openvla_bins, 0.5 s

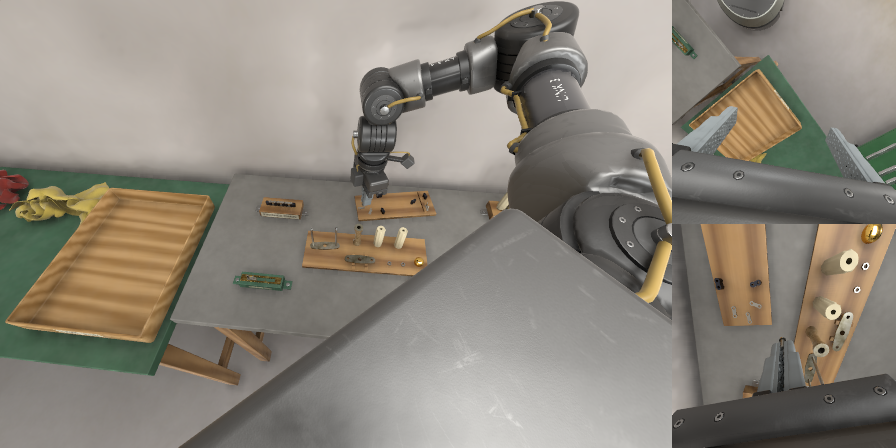R 82 -66 732, 0 57 82, 29 79 -55, 3. L -573 78 257, 0 57 82, -82 47 -33, 110. Head -35 55. Camera 700, 0 -57 -82

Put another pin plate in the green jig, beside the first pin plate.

48 164 91 128 142 147 0 128 128 128 128 128 128 255 128 128
